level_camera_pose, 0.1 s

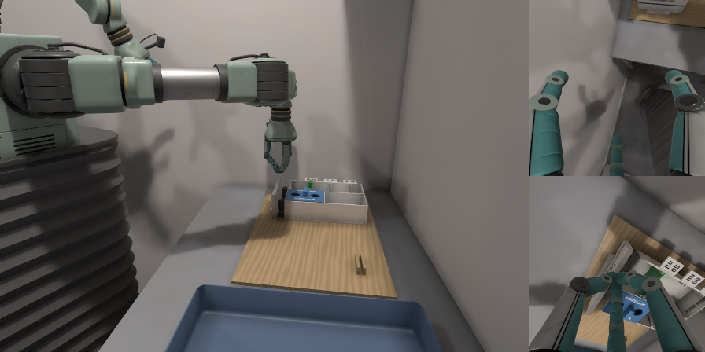R 47 320 992, 0 100 -1, 99 0 -17, 0, tips 0 -7 146, 5 3 144, -6 2 144. L -320 94 1009, 33 90 28, 57 5 -82, 142, tips 0 82 147, 71 -41 147, -71 -41 147. Base. Camera 433, 0 33 94, 100 1 0
R512580498500600499599500483000t500500500i500500500m500500500 L420524502533590528557505418142t500500500i500500500m500500500 B500500500

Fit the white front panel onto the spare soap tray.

R511571498500600500599500483071t500462501i536520502m465522502
